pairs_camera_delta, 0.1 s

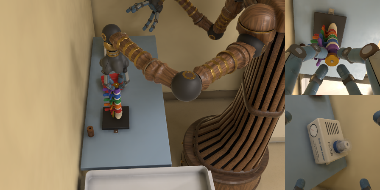R -19 -471 2067, -70 72 0, -65 -63 42, 195, tips 0 -110 179, 109 0 179, 0 109 179, -109 0 179. L -125 -55 1570, 1 71 71, 56 -59 58, 33, tips 0 26 178, 27 0 179, 0 -26 179, -27 0 179. Base. Camera 1328, 0 -71 -71

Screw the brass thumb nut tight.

R: position x=+0 y=-1 z=+0 thumb thumb_x=+0 thumb_y=+0 thumb_z=+0 index index_x=+0 index_y=+0 index_z=+0 middle middle_x=+0 middle_y=+0 middle_z=+0 ring ring_x=+0 ring_y=+0 ring_z=+0 | L: position x=+0 y=+0 z=+0 rotation rx=-0.1 ry=-16.4 rz=-16.2 grip=+1 index index_x=+0 index_y=+0 index_z=+0 middle middle_x=+0 middle_y=+0 middle_z=+0 ring ring_x=+0 ring_y=+0 ring_z=+0 | base forward=+0 left=+0 turn_left=+0.0
